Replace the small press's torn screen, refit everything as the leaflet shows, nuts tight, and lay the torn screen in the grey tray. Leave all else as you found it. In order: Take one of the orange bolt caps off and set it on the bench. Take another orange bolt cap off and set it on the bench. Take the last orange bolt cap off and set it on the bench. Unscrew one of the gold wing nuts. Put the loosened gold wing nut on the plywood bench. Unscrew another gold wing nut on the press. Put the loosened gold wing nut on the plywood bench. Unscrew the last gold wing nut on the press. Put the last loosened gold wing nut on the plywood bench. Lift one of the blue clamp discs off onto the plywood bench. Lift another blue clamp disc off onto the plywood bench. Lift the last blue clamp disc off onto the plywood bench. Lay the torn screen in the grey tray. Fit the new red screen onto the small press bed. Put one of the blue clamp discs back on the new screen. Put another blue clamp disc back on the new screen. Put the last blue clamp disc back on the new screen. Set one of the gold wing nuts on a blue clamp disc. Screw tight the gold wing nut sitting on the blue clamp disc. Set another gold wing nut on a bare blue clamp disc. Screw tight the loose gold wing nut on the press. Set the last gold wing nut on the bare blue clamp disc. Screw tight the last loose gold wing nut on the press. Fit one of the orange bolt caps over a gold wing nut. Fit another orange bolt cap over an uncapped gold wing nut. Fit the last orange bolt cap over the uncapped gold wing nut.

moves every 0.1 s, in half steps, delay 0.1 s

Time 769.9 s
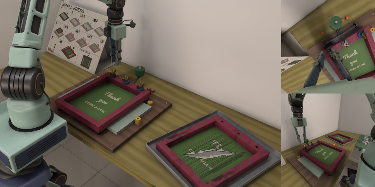C534 R474667568500600500563500422029e418560511

R519500518501422498500
R519498519501422498500
R520498520500422500500
R522502521500424500500
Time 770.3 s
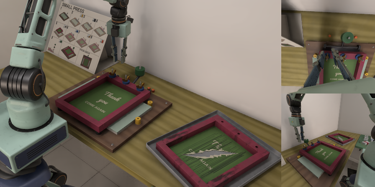C534 R478667572500600500596500471029e424562511

R522504521500424500500
R519504519500422500500
R517506517500422500500e523514506
R515510516502424501500e521514506
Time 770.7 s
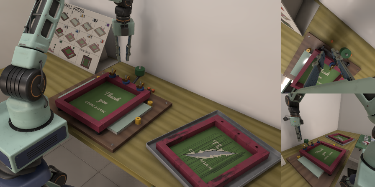C534 R482668576500600499596501528029e431565512

R515512516502424501500
R518524515501434498500
R520544520501450498500
R517568519500472500500
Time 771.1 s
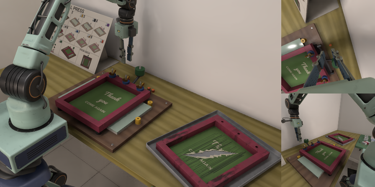C534 R486674581500600500567500575029e438571515

R511590510
R505586504
R500562500503500499500
R500534500
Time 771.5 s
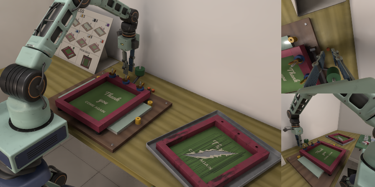C534 R488690582500600499563501578029e442578520

R498514499
R499502502500500500500
hold
hold
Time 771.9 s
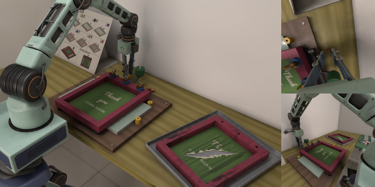C534 R488693582500600500563500578029e442579520

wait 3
R501510498
R501520498500502500500
R500526500
R500528500
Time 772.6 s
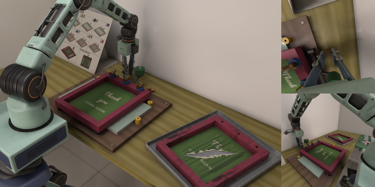C534 R488695582500600500563500578029e443580521

R500520500
R501510498500500500479
R500504500
R500502500500498500500
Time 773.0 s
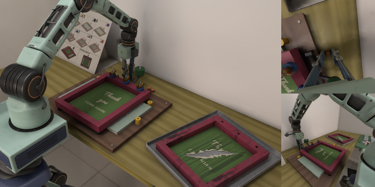C534 R488699582500600500563500577028e444582522

hold
hold
hold
R500496500
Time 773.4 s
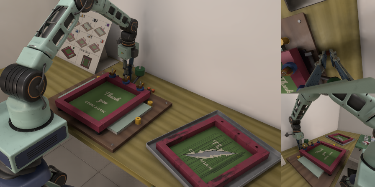C534 R488699582500600500563500578014e444582522

R500478500
R500456500
R500424500
R499404497e480460478
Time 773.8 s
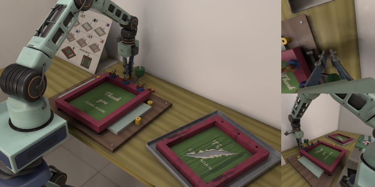C534 R488693582500600500563500578014e442578519

R492392493e473454473
R482400485
R463426468
R445454453
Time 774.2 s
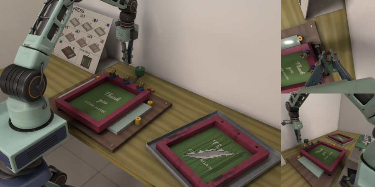C534 R486673580500600500563500578014e438570514

R448480456
R465494468
R482502485
hold
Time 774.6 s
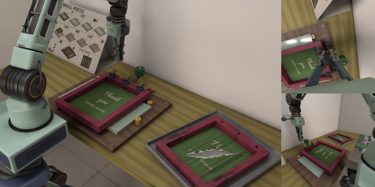C534 R476667571500600500563500578014e431560506

hold
hold
hold
hold
hold
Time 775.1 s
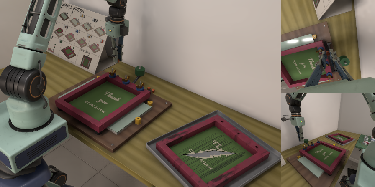C534 R475667571500600500563500578014e431559505

R487502483
R474504467
R469510463
R475518470
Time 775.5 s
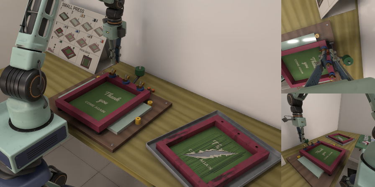C534 R472667566500600500563500578014e429557503

R485522482
R496516494
R500514500
R500514500
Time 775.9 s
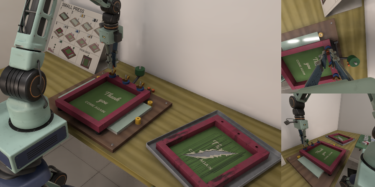C534 R469671563500600500563500578014e428555501

R500516500
R500516500
R500510500
hold
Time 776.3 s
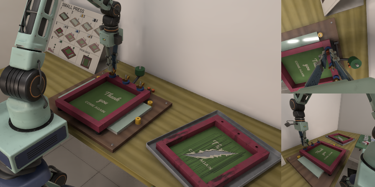C534 R469674563500600500563500578014e428556502

hold
R500512500
R500518500
R500524500
R500530500
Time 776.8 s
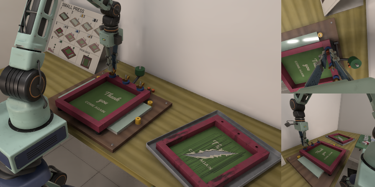C534 R469674563500600500563500578014e429556502

hold
hold
R500520500
R500510500
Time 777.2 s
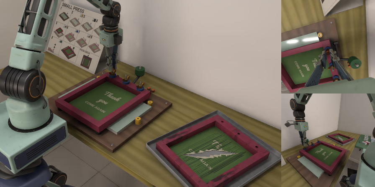C534 R469674563500600501563499578014e429557502

R500504500
R500498500
hold
hold
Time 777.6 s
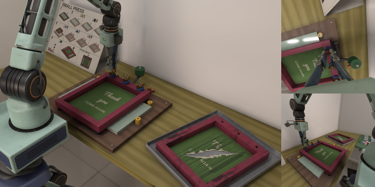C534 R469674563500600500563500578014e429556502

hold
R500500500500500500510
R500500500500500500508
hold
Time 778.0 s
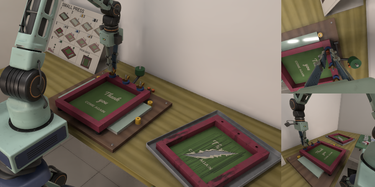C534 R469674563500600500563500578022e429556502

hold
R501498498
R501484498
R500472500
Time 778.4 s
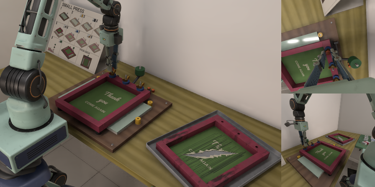C534 R469673563500600500563500578022e429556502

R500478500
hold
hold
R500502500500500500478
R500500500
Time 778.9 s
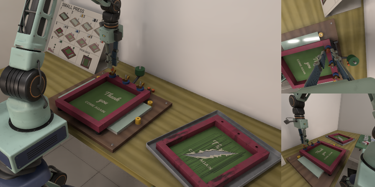C534 R469670563500600500563500578022e428555500

hold
hold
hold
hold
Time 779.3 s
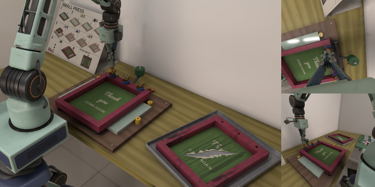C534 R469670563500600500563500578000e428555500

R500502500
R500508500
R500516500
R500520500
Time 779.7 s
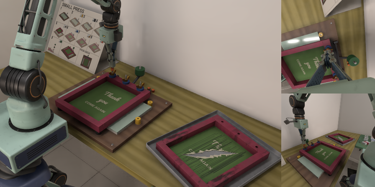C534 R469671563500600500563500578000e428555500

R500522500e498506512
R500532500
R500538500
R500540500
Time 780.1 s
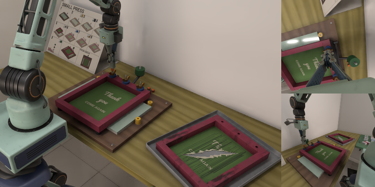C534 R469672563500600501563499578000e428555501

hold
hold
R500522500
R500508500
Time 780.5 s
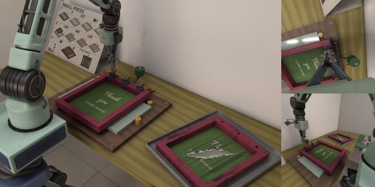C534 R469672563500600501563499578000e428556501

R500502500
R500496500500500500522
R502492501
R500488500
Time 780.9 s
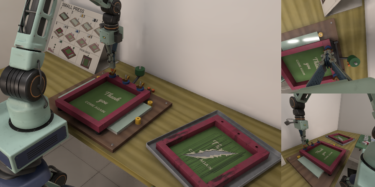C534 R469671563500600500563500578005e428555501

hold
R502498501
R519492500
R543484498
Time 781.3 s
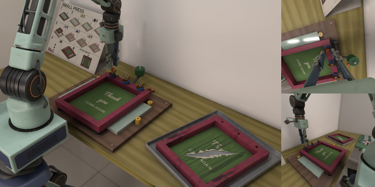C534 R470670563500600500563500578028e428555500

R574486495
R594494491
R605500491
R605502493
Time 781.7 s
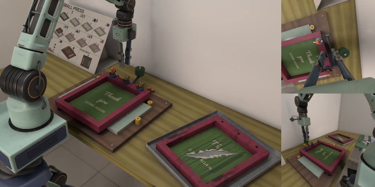C534 R487667562499600500563500578028e434558502

R605508493
R600518493
R580544495
R554570498e537548526
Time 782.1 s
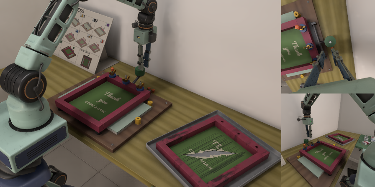C534 R509670561499600500563501578028e447567505

R528588499
R511592500
R503574499
R498546499
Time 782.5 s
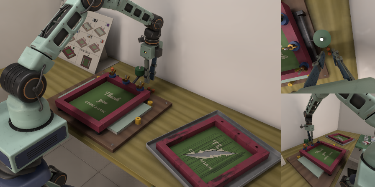C534 R514689560499600500563501578028e455577511

R497520501
hold
hold
hold
hold
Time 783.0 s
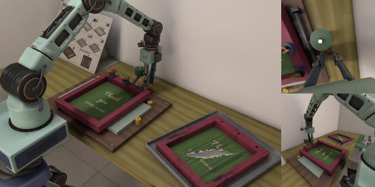C534 R514693561500600500563500578028e456579512

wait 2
R500510500
R500520500
R500528500500502500500
R501528498
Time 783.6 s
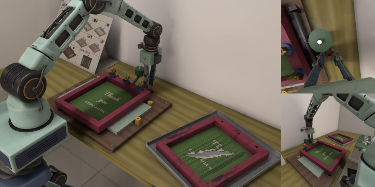C534 R514695561500600500563500578028e456580512

R501520498
R500510500500500500479
R499504502
R500502500500498500500
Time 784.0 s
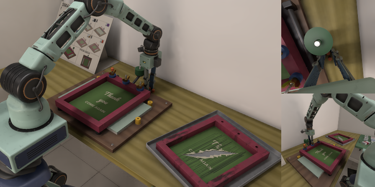C534 R514699560500600500563500577020e457582513

hold
hold
hold
R500496500
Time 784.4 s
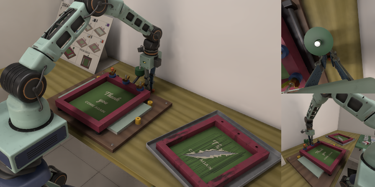C534 R514699560500600500563500578014e457582513

R500478500
R500456500
R500430500
R498412499
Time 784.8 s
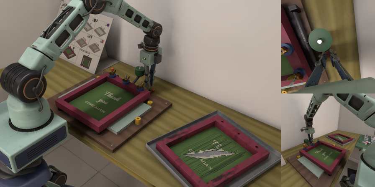C534 R514693560500600500563500578014e456580512

R494404500
R488406498e470462483
R465422496
R439444493
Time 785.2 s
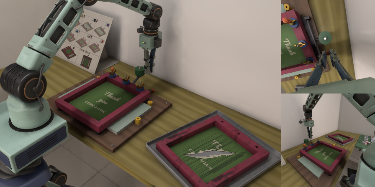C534 R512673560500600500563500578014e451571507

R421470489
R419488488
R437498492
R459500496
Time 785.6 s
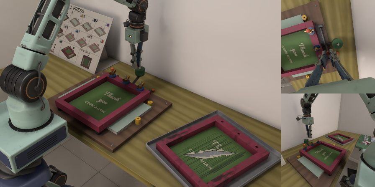C534 R496667558500600500563500578014e440561502

R482502498
hold
R500500500
hold
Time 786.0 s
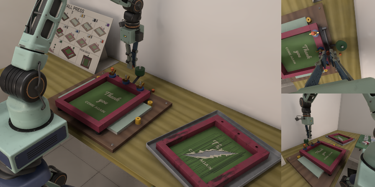C534 R492667557500600500563500578014e437558501

hold
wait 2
R487502483
R474504467
R469510463
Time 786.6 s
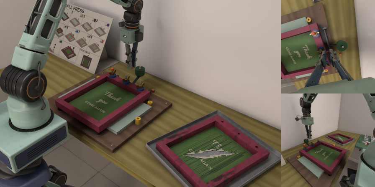C534 R491667556500600500563500578014e437558500

R475518470
R485522482
R496518494
R500514500
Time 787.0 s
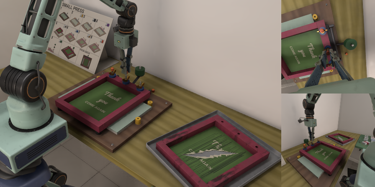C534 R486670550500600500563500578014e434554496

R499514502
R500516500
R500516500
R500510500
